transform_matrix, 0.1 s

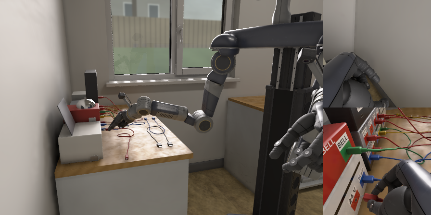R 472 -579 816, 64 -34 -69, -46 -89 0, 1, tips 15 34 124, 16 56 125, 7 45 62, -10 43 56, -22 42 51. L 526 265 995, 56 -47 -68, -65 -76 -1, 18, tips 15 -24 124, 15 -71 125, 6 -43 74, -10 -40 66, -21 -39 60. Base. Camera 915 418 1175, -59 -77 -23, -79 61 0
right matrix: 0.612 -0.465 0.640 0.472 -0.317 -0.886 -0.339 -0.579 0.724 0.004 -0.689 0.816; gripper: 0.001; thumb: 0.015 0.034 0.124; index: 0.016 0.056 0.125; middle: 0.007 0.045 0.062; ring: -0.010 0.043 0.056; little: -0.022 0.042 0.051
left matrix: 0.519 -0.647 0.559 0.526 -0.446 -0.762 -0.469 0.265 0.729 -0.006 -0.684 0.995; gripper: 0.018; thumb: 0.015 -0.024 0.124; index: 0.015 -0.071 0.125; middle: 0.006 -0.043 0.074; ring: -0.010 -0.040 0.066; little: -0.021 -0.039 0.060
base: 0.000 0.000 0.000

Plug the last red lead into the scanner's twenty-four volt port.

right matrix: 0.611 -0.464 0.641 0.475 -0.316 -0.886 -0.340 -0.580 0.725 0.005 -0.688 0.802; gripper: 0.000; thumb: 0.017 0.050 0.119; index: 0.019 0.041 0.119; ring: -0.011 0.044 0.055; little: -0.021 0.041 0.051
left matrix: 0.518 -0.647 0.560 0.526 -0.447 -0.762 -0.468 0.265 0.730 -0.008 -0.684 0.995; gripper: 0.019; middle: 0.006 -0.044 0.074; ring: -0.010 -0.040 0.065
